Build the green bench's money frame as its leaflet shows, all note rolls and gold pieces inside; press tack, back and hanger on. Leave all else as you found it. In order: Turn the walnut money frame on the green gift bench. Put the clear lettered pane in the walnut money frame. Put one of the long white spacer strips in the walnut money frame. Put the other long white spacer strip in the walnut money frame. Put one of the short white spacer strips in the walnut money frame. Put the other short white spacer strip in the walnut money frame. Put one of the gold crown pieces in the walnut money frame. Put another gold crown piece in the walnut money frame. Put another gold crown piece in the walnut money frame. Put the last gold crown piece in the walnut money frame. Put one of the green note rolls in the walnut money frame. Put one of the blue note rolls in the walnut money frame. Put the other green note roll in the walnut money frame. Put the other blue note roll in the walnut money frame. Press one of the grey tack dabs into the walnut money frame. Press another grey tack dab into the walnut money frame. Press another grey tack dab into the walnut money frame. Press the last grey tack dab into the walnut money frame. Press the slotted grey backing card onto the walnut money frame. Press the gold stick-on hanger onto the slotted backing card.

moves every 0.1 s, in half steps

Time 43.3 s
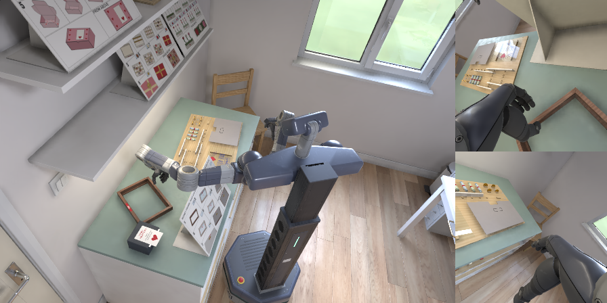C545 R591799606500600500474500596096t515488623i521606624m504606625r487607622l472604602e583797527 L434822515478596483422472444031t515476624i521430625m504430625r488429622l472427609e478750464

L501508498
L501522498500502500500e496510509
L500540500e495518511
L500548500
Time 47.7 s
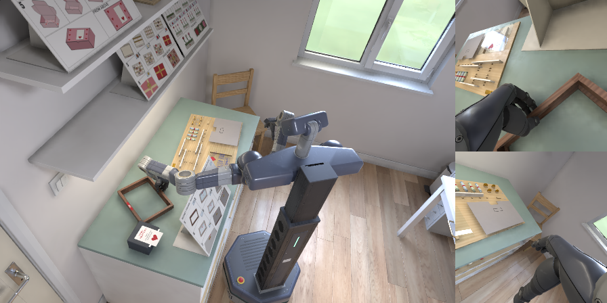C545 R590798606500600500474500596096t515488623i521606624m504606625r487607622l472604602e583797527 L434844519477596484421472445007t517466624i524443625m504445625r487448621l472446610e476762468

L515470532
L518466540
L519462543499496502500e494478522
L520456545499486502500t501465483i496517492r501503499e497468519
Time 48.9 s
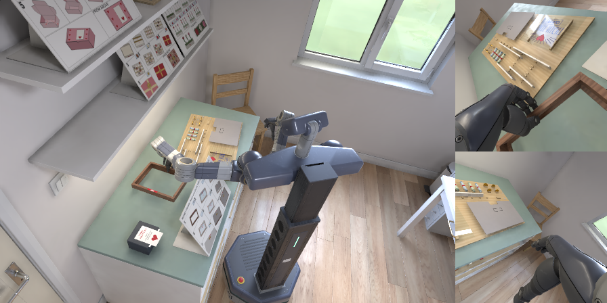C545 R591799606500600500474500596096t515488623i521606624m504606625r487607622l472604602e583797527 L443831549489596475459472413006t518466624i526444625m504445625r488447622l472446610e474752478

L509498527499480502500t500465483i494517493r501505498e500490518
L506496514499490502500
hold
hold
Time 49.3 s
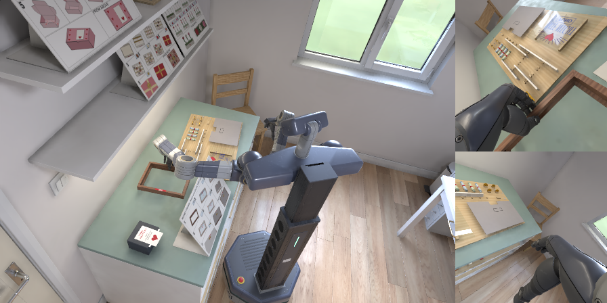C545 R590799606500600500474500596096t515488623i521606624m504606625r487607622l472604602e583797527 L444831552490596474465472410006t518465624i522442625m504445625r488449621l472446610e474750480

Lt499466483i497520491m501511494r500502499
hold
hold
Lt499467483i504518492r500503499
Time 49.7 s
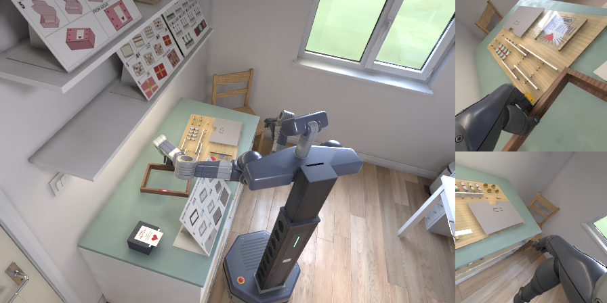C545 R590799606500600500474500596096t515488623i521606624m504606625r487607622l472604602e583797527 L444831552490596474465472410005t517465624i516443625m503446625r488450621l472446610e474750480

hold
hold
L503512499498506499500
L503530499498512499500t497466483r500502499
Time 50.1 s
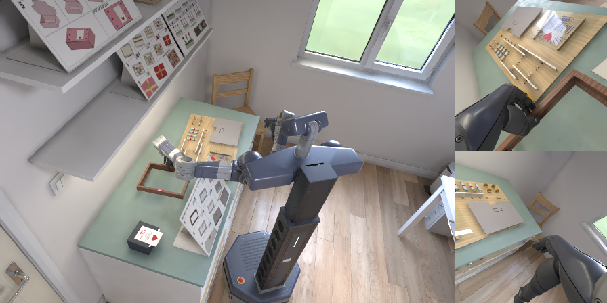C545 R591798606500600500474500596096t515488623i521606624m504606625r487607622l472604602e583797527 L444833552490596474463472412006t517465624i521443625m504446625r488449621l472446610e474751480

L503542499499516502500
L503544499499518502500
L503538499500514500500e497528514
L503528499499508502500r501504498e498518513
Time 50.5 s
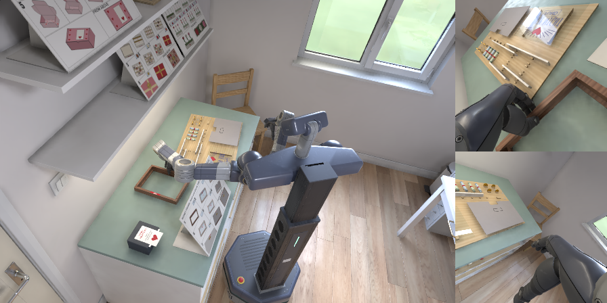C545 R590798606500600500474500596096t515488623i521606624m504606625r487607622l472604602e583797527 L444843552487596476453472416006t516466624i521443625m504445625r487448622l472446610e473759482

L504520497497504501500e498514513
L503514499500502500500t498474490i499513495m501508496r501503498e499508511
L503508499t499491498i500504499m500503499r500501500e499506506
Lt500501500i500499500m500499500r500499501l500499500e499502506
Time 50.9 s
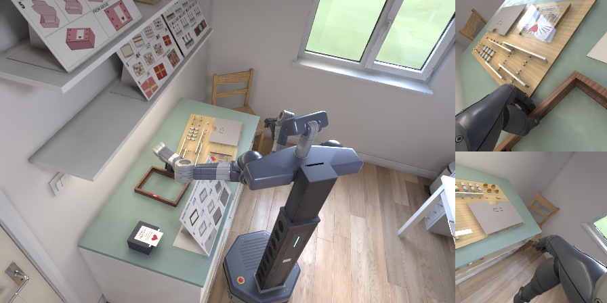C545 R591798606500600500474500596096t515488623i521606624m504606625r487607622l472604602e583797527 L444846552486596477452473417008t516467625i521443625m504446625r487449621l472446610e473760483

Lt500501499i500498500m500498500r499497501l500498500
Lt500499499i500500499m500499500r500499500l500499500
Lt500499499i500499500m500499500r500498500l500498500
Lt500504500i500495500m500494500r500493500l500494500
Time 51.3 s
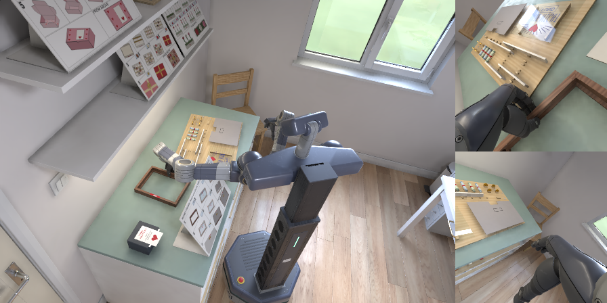C545 R590799606500600500474500596096t515488623i521606624m504606625r487607622l472604602e583797527 L444846552486596476452472417011t517469624i521441625m504444625r487446622l472444610e473760484

Lt499503500i500493501m500493501r500489500l500490500
L503496499r500492500
Lt499499500i500499500r500495500l500494500
Lt499501500i500499500m500497500r500496500l500495500
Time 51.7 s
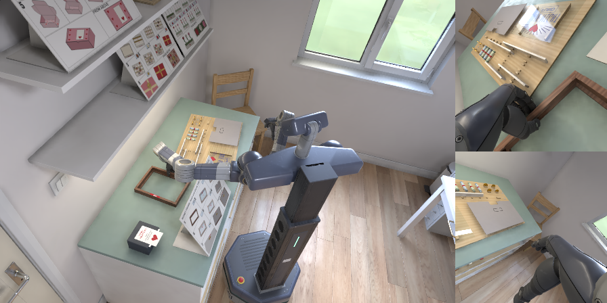C545 R591799606500600500474500596096t515488623i521606624m504606625r487607622l472604602e583797527 L444846552486596476452472417020t516471624i521435625m504437626r487437622l472434610e473760484

Lm500497500
hold
hold
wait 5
R514498503500496500500 L501480498t500502500i500498500m500498500r500498500l500498500
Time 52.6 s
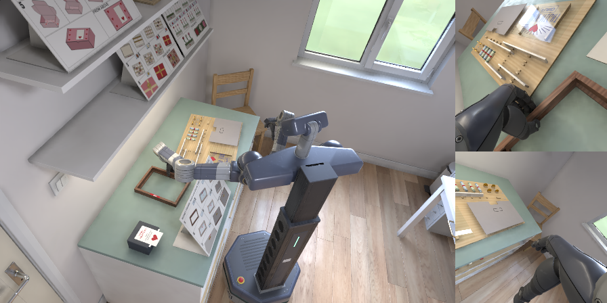C545 R591799606500600500474500596096t515488623i521606624m504606625r487607622l472604602e583797527 L444846552486596476452472417023t515472624i521434625m504434626r487434622l472432610e473760484

R530496508500494500500 L503464499t500504500i500496500m500496500r500496500l500496500
R550492516500490500500 L504452500t500504500i500496500m500496500r500496500
R565492521500484500500 L509448504500498500500
R578492527501480503500 L532460520503492495500
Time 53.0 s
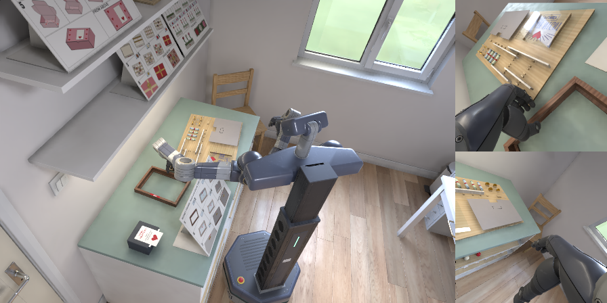C545 R600797610501600500466500594096t515488623i521606624m504606625r487607622l472604602e584794535 L444837552486596476452472417031t515476624i521430625m504430626r487430622l472428610e473755482

R583494530501480503500e509460573 L557478539505486489500e501488507
R580496528500482500500e502442563 L572488553507484486500e499492511
R571498524500484500500e502436555 L580490559510482485500e500496513
R554500517501486498500e502444541 L586494560510480485500e497500514
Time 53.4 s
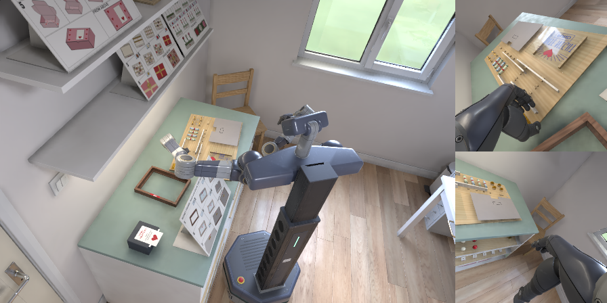C545 R617797616499600500453500588096t515488623i521606624m504606625r487607622l472604602e585783550 L459834564498598480460481410031t515476624i521430625m504430626r487430622l472428610e473753484

R537500511501490498500e501456525 L588496561510480485500e498502517
R521498503e501476512 L586500560512480486500e499506520
L586504560512480486500e498506526
L585506559512480486500e499506524
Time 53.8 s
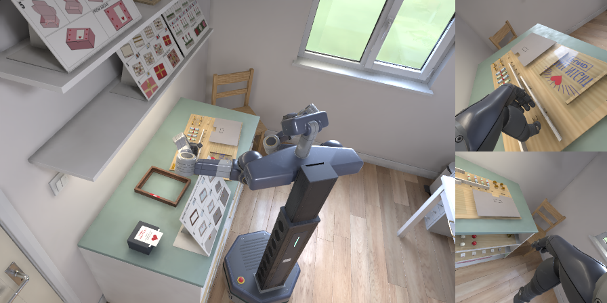C545 R622797618500600500449500586096t515488623i521606624m504606625r487607622l472604602e585777554 L478834577512599488473492404031t515476624i521430625m504430626r487430622l472428610e473753488

L580506555512482488500e499506529
L560506541509486491500e500504522
L540502527505490494500e501500521
L522500513
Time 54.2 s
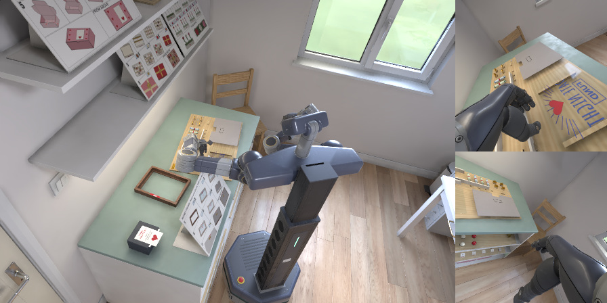C545 R621797618500600500449500586096t515488623i521606624m504606625r487607622l472604602e585777553 L492835588520598496484500401031t515476624i521430625m504430626r487430622l472428610e473754493

L508498502503498499500
hold
hold
hold
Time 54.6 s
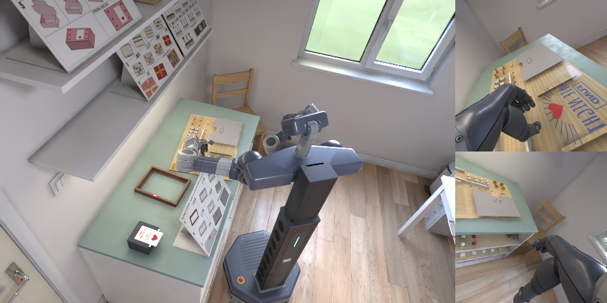C545 R621797618500600500449500586096t515488623i521606624m504606625r487607622l472604602e585777554 L493835588521598498485501401031t515476624i521430625m504430626r487430622l472428610e473754493

R503500499
hold
R505500498
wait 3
Lt500501500i500498500m500501499
Lt500509502i499489502m501509494r501505497l501501499
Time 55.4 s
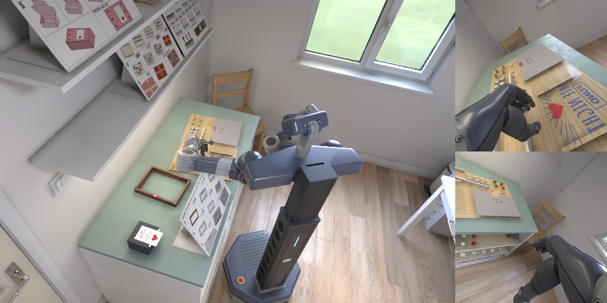C545 R622797618500600500449500586096t515488623i521606624m504606625r487607622l472604602e586777554 L493835588521598498485501401031t515476624i521430625m504430625r487430622l472428610e473754493

Lt500521502i497477502m501522478r501521485l503514495
Lt500530499i495473499m502522463r502528467l506529480
Lt500527497i495476496m503515459r502524454l506530463
Lr502509461l504517459
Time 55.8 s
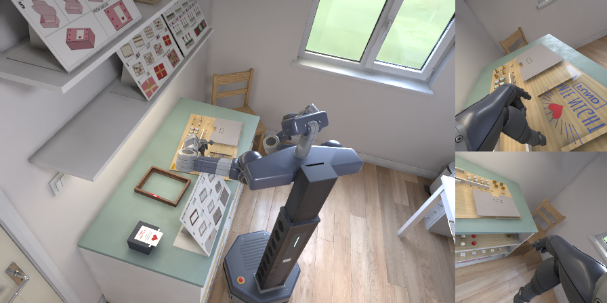C545 R622797618500600500449500586096t515488623i521606624m504606625r487607622l472604602e586777554 L493835588521598498485501401062t515505625i516401626m506455588r489459588l478457589e473754493

Lm500501488r501502482l501505474
Lm500501495r500500496
Lr500500498
Lr500499496l500500498
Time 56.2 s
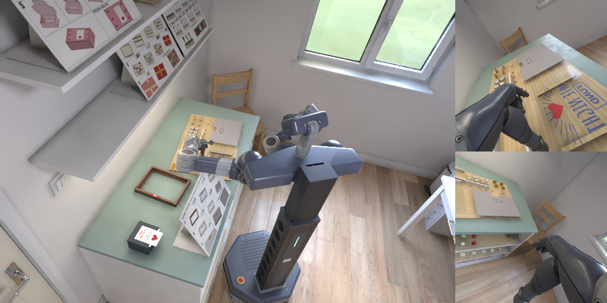C545 R622797618500600500449500586096t515488623i521606624m504606625r487607622l472604602e586777554 L493835588521598498485501401072t515512623i515394624m506457574r490461569l479462563e473754493

R503498499499502502500 Lr500499497
R505494498499506502500e502510501 Ll500500498
R509490500501512503500e505518503 Ll500500498
R513488502501516503500e508516506
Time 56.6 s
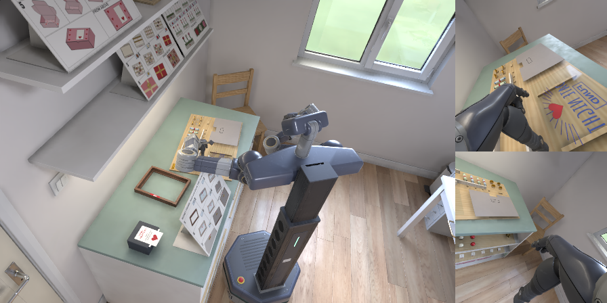C545 R622796618499600500454500589096t515488623i521606624m504606625r487607622l472604602e586779554 L493835588521598498485501401072t515512623i515394624m506457574r490460566l479462561e473754493

R514484503501520503500e510522507 Ll500499499
R514480503503524504500e513530506
R513474504505528507500e519534511
R513464511509530509500e525536517
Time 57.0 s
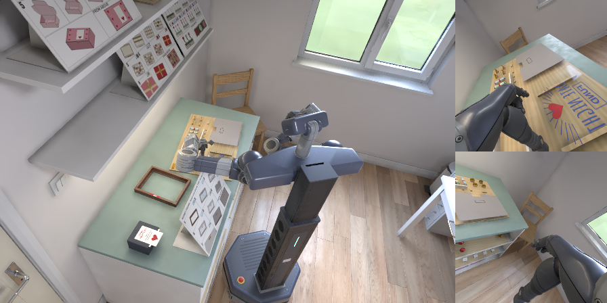C545 R625791619496600503470496595096t515488623i521606624m504606625r487607622l472604602e589785556 L493835588521598498485501401072t515512623i515394624m506457574r490460566l478461560e473754493

R512452517516526508500e531538522
R509440522523520507500e536534527
R505430527529512505500e542530532
R499420529533504501500e550526538
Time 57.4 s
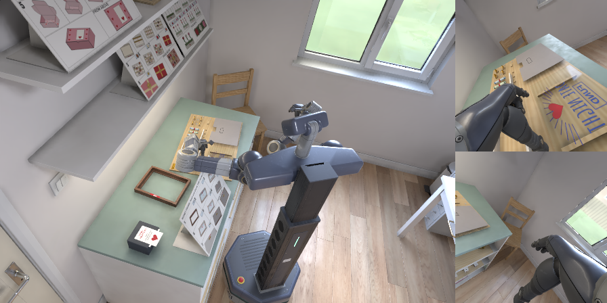C545 R626778625493598520486479597096t515488623i521606624m504606625r487607622l472604602e597792562 L493835588521598498485501401072t515512623i515394624m506457574r490460566l478461560e473754493

R495414529536496495500e557522543
R488412525538488492500e562516546
R479416521537482487500e567514544
R471428515533478483500e573514542
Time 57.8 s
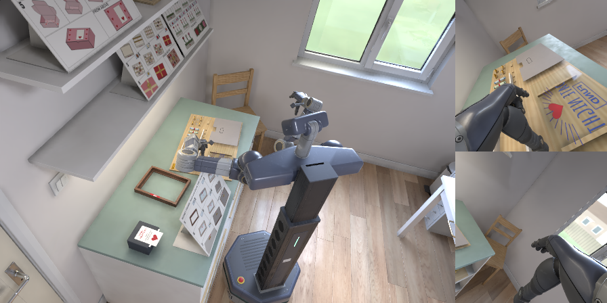C545 R623759632497589545477455586096t515488623i521606624m504606625r487607622l472604602e611796572 L493835588521598498485501401072t515512623i515394624m506457574r490460566l478461560e473754493

R463444507528476480500e579512539
R457464501521474479500e582512533
R453486497515472478500e584512528
R452508494509472478500e585512522
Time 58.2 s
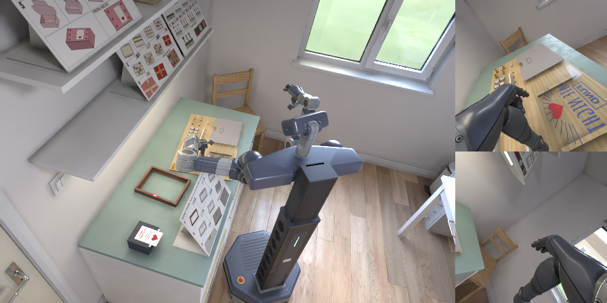C545 R613751633501581559453448572096t515488623i521606624m504606625r487607622l472604602e628798580 L493835588521598498485501401072t515512623i515394624m506457574r490460566l478461560e473754493

R455530491501472476500e586510515
R461550490494472477500e587508509
R470566488486476480500e587506505
R486580484478482485500e589506499
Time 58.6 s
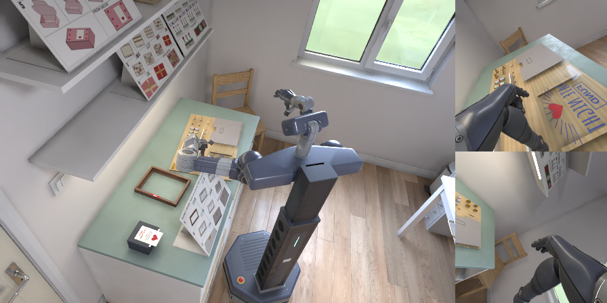C545 R604761631504583556432461562096t515488623i521606624m504606625r487607622l472604602e647799582 L493835588521598498485501401072t515512623i515394624m506457574r490460566l478461560e473754493

R503586481473488491500e590504493
R520582481469496496500e588500488
R534574481466504501500e583496485
R541566480466512506500e576496482
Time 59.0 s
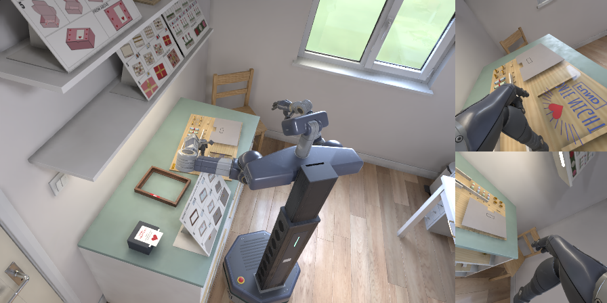C545 R607780626506593536429479567096t515488623i521606624m504606625r487607622l472604602e666799580 L493835588521598498485501401072t515512623i515394624m506457574r490460566l478461560e473754493

R543556481470516507500e566496479
R543544481471518508500e560494478
R540538482473518509500e553494479
R536532482479518507500e545494480
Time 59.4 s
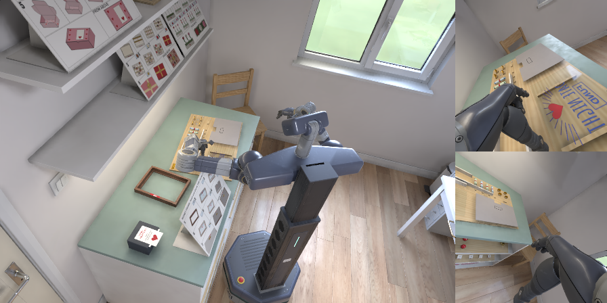C545 R615791621504599514439491579096t515488623i521606624m504606625r487607622l472604602e680798575 L493835588521598498485501401072t515512623i515394624m506457574r490460566l478461560e473754493

R532526485481516506500e536494482
R527518486484514505500e527496486
R519514489489510504500e519496489
R511508492493506501500e512498495
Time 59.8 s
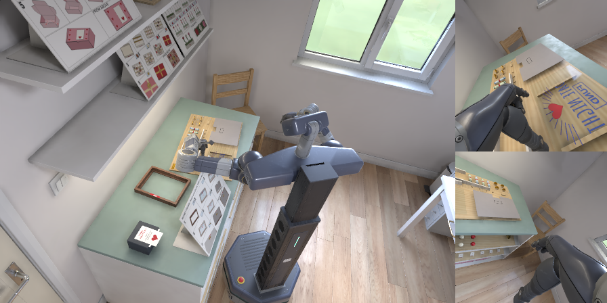C545 R621796618501600502448499585096t515488623i521606624m504606625r487607622l472604602e687798571 L493835588521598497485501401072t515512623i515394624m506457574r490460566l478461560e473754493

R506504496e505498498
hold
hold
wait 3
R502498496
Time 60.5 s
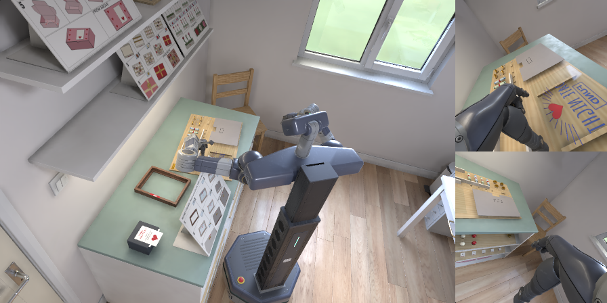C545 R621797618501600500449500586096t515488623i521606624m504606625r487607622l472604602e687797571 L493835588521598497485501401072t515512623i515394624m506457574r490460566l478461560e473754493

R500496496
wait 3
Rm500499500
Ri498500500m500488501r500494501l500499500
Ri496500500m500457488r500467498l502482507
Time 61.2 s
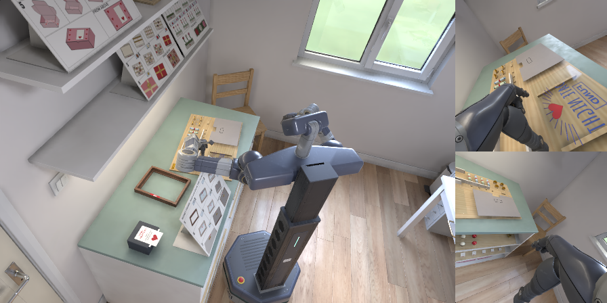C545 R621797618501600500449500586096t515488623i521606624m504603626r487606622l472604602e687797571 L493835588521598497485501401072t515512623i515394624m506457574r490460566l478461560e473754493

Ri495500500m501442464r502438474l505451500
Rm502456455r502445453l507438474
Ri498500500m502480465r503469452l505456455
Rm501495485r501493472l503484459
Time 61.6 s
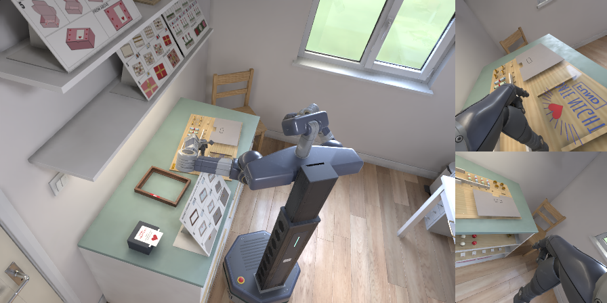C545 R621797618501600500449500586072t515488623i516604624m506545582r490541579l478539581e687797571 L493835588521598497485501401072t515512623i515394624m506457574r490460566l478461560e473754493

Rm501498493r500499491
Rm500500495r500500498
R495502496499502502500r500500498 Lt500499500i500501500
R483508489499506506500l500500499 Lt500491503i500509503m500500499r500500499l501500499
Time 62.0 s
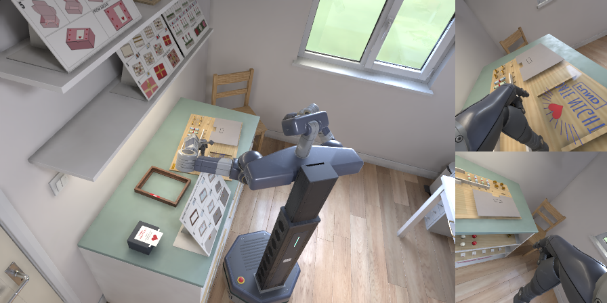C545 R621797617500600500450500586072t515488623i516606624m506544574r490540570l479539561e687797571 L493835588521598497485501401071t515512623i515395624m506457574r490460566l478461560e473754493

R462514481497510510500t500503501i500497501r500501496l500500499 Lt500498501i500502501m500499500r500500499l501500500
R443522472497514512500t500507502i500493502m500500498r500500497l501500498 Lt500493501i500507501m500500501r499500500
R426530464496518513500t500502501i500498501m500499500r500501498l501500499 Lt500487502i500514502m500500499r500500499l500500499
R419532460494520517500m500500501e455528505 Lt500498500i500500499m500500501r500500501l500501500
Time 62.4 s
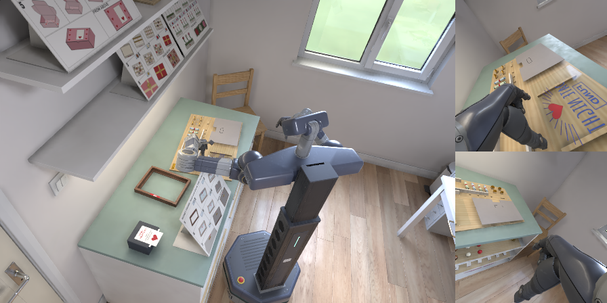C545 R609802612491600498459499591065t515492624i516601625m506544573r490540566l479539559e680803572 L493835588521598497485501401056t515503625i515407627m506457574r490460566l479461559e473754493

R417534459494522517500t500499500i500502500e452528503 Lt500500499i500495498l500501500
R418536458496522518500e449530499 Lm500500501r500500501l500500501
R418536458496520518500t500502500i500498500 Li500495498
R420538459496520518500 Li500496498
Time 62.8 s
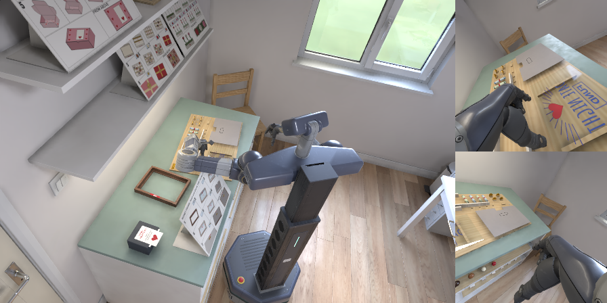C545 R589810603478597496474498597066t515491624i516600626m506544574r490540566l479539559e669809572 L493835588521598497485501401056t515503624i515407627m506456575r490460566l479461560e473754493

R420540459497522519500t500502501i499500500 Li500496498
R418540458497522519500t500507502i500496501m500500498r500500499l500501499e446528487 Lt500494501i500496499
R419542460498520517500t500501501i500502500m500500499r500499500l500501500e446524487 Lt500482501i500509501m500500497r500500497l500500498
R421544461498520517500t500509502i500492502m500500498r500500499l500500499e446524483 Lt500501500i500496498m499500500r500500499l501500500
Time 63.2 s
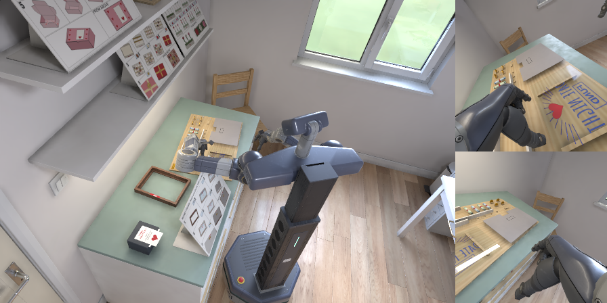C545 R571819595465594499490498599059t515496626i515597627m506544573r490540566l479539559e657816569 L493835588521598498485501401049t515496625i515409628m506456574r490460566l478461560e473754493

R422544459497520519500t500499499i500502499m500500501r500500501l500500501e446524478
R423544458500520518500t500507501i500495501m500499500r500500499l501500500e446520478 Li500489497m500500501r500500501l500500501
R424546460500520518500t500494498i500508498m500500501r500500501l500500501e446516478 Li500493498r500500501
R427544462500520518500t500498499i500505498m500500501e447512481 Li500495498
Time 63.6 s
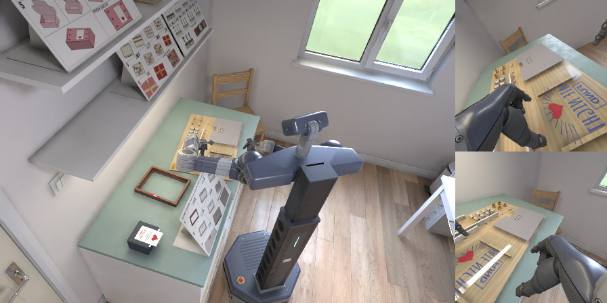C545 R552829586453588504506498600053t515500626i515592627m506543573r490540566l479539559e645820564 L493835588521598498485501401055t515502624i515408627m506456574r490460566l479461560e473754493

R438538467501518516500i500505498 Li500495498
R456526476501512512500t500500499 Lt500491501i500499500m500500499r500500499l501500499
R474514485499506506500i500503498 Lt500480501i500510501m500500497r500500497l501500497
R490506493i500504498 Lt501475500i501518501
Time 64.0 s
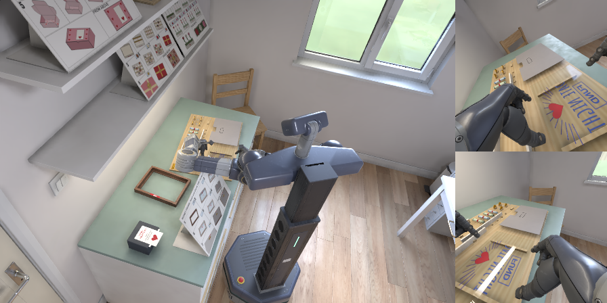C545 R541835581446584509515499599056t515497624i515593627m506544574r490540566l478539559e637821561 L493835588521598498485501401046t515494625i515409628m506456573r490460565l479461559e473754493

Rt500503501i500506499 Lt500508499i500491498m500500501r500500501l500500501
Rt500510501i500499500m500500498r500500498l501500499 Li500487497m500500503l500500502
Rt499500500i500504498m500500499r500500499l501500500 Li499486497
Rm500500501
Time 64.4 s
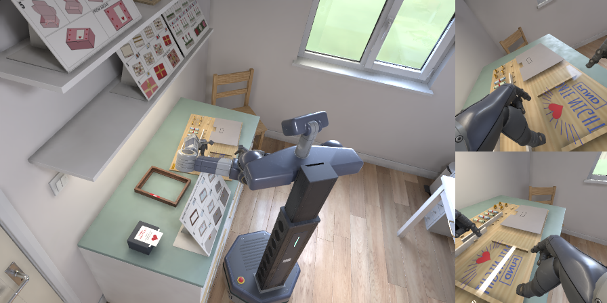C545 R541835581446584509515499599050t515503625i516591628m506544573r490540565l479539559e636821561 L493835588521598497485501401054t515500625i515405626m506456574r490460566l479461559e473754493

Rt500494499m500500501r500500501
Lt500501500
Rt500499500
R503498499
Rt500507501i500502499m500500499r500500499
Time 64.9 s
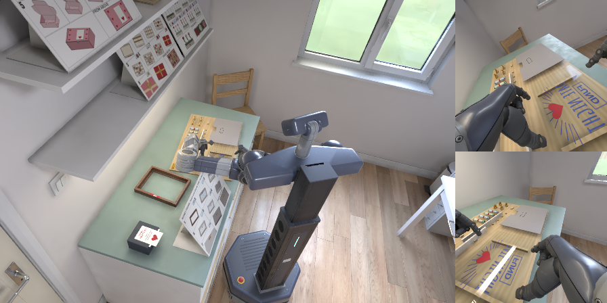C545 R541835581446584509515499599056t515497624i515593627m506544574r490540566l479539559e636821561 L493835588521598498485501401057t515503624i515404625m506456574r490460566l479461559e473754493

Rt501516501i500494501m500500497r500500497l500500498
Rt501521501i500487502l500500497
R503506499t500510501i500495501m500500497r500500497 L502504501
R504514497t499486499i499512497m500500502r500500502l500500502 L500512500
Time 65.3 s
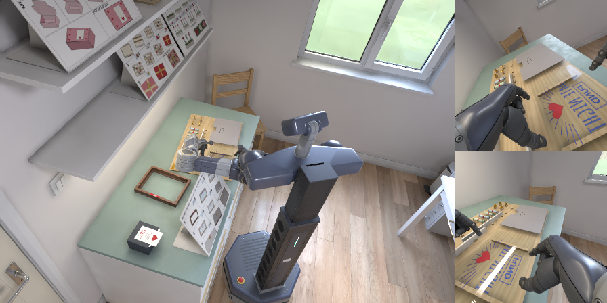C545 R541836581446584509515499599034t516515626i516582629m506544571r490540563l479539557e637822561 L493836588521598497485501401057t515503624i515404625m506456574r490460566l479461559e473754494

R504518497502502501500m500500503 L500518500
R503520499 L500520500
R504524497t500495499i500507498 L500522500
R504526497i500505498 L498522499
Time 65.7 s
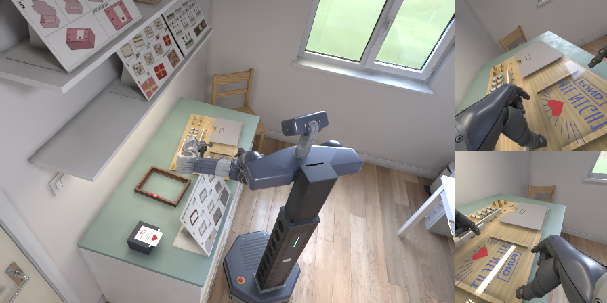C545 R541841581446584510516499599056t515498624i515593627m506544574r490540566l479539560e638823559 L492841588521598497485501401057t515503624i515404625m506456574r490460566l479461559e473758494

R503524499i500505498 L500522500
R504524497t500504501i500505499e508502497 L502522501
R503518499t500508501i500501500m500500497r500500497l500500498 L503518499
R502512501t500506501i500502500l501500497 L503512499
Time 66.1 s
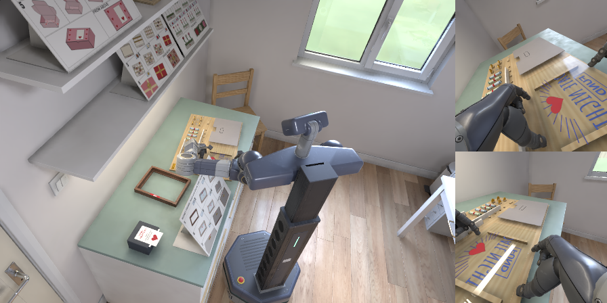C545 R541846581446584510516499599053t515501625i515595627m506544573r490540565l478539558e640824558 L492846589521598497485501401057t515503624i515404625m506456574r490460566l479461559e473762495

R500506500t500501500i500502500m500500497r500500497 L504506497
R497504501i500503499m500500497r500500497l501500498 L506500496
R494504499t499499500i500503499r500501498l500501498 L508500497
R494504499m500500499r500501499l500501499 L508500497
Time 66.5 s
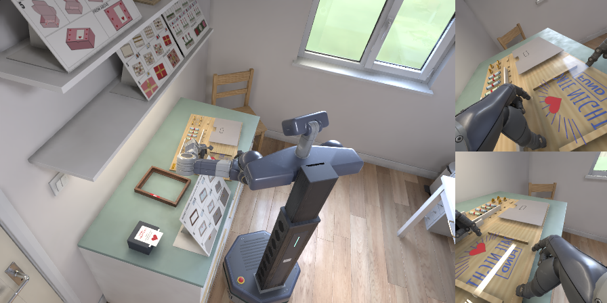C545 R541846581446583510516499599055t516500625i515597626m506544569r490540561l479540555e639824558 L493846588520598497485501401058t514503624i515404625m506456574r490460566l479461559e473762495

R494502499t499499500m500500501l500500501 L510500498
R494502499i500501500r500500501 L510500498
R496500498 L508498497t502499500
R499498497i500501500m500500501r500500502l500500501 L505496498e501492503
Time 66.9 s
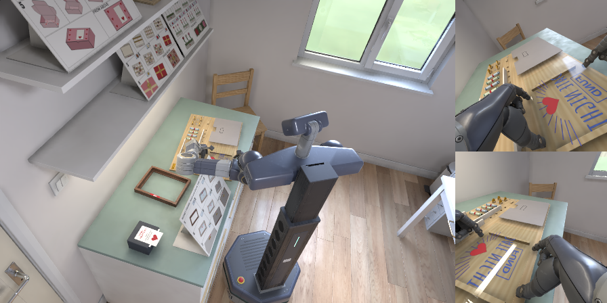C545 R540846581446584510516499599057t515499625i515599626m506544570r490540562l479540557e638824558 L494846588520598497485500401058t513503624i514404625m506456574r490460566l479461559e473761495

R499492497m500500502 L504490500
R499486497 L504484500t503500501i501500500
R501482498t501499500 L504480497t504500501
R501480498 L504480497
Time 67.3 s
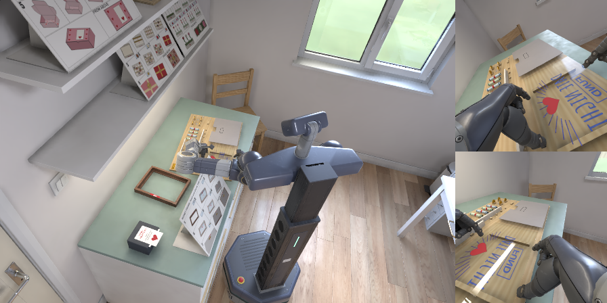C545 R539844581446584510516499599057t513499625i514599626m506544572r490541564l478540557e637824559 L494843588521598497485501401058t514503625i515404625m506456574r490460566l479461559e473759495

R501474498 L503474499
R501468498 L504470500t503500500i501501500
R499464497e489482513 L504466500t501500500m500500499
R499464497e488482514 L503466499i500501500r500500499l500500499
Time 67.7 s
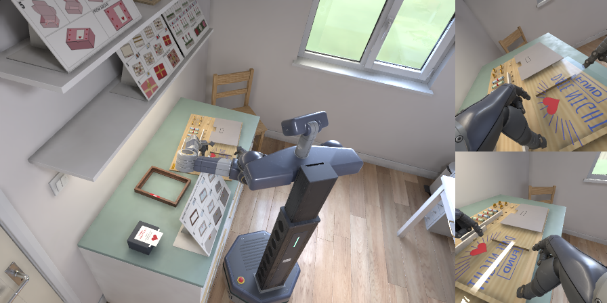C545 R539837581446584510516499599058t513499625i514599626m506544572r490541564l478540557e636822561 L494837588521598497485501401058t514504625i515405625m506456574r490460566l479461559e473755494

R501476498 L503478499t501499500m500500498
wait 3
L504498497
R501498498
hold
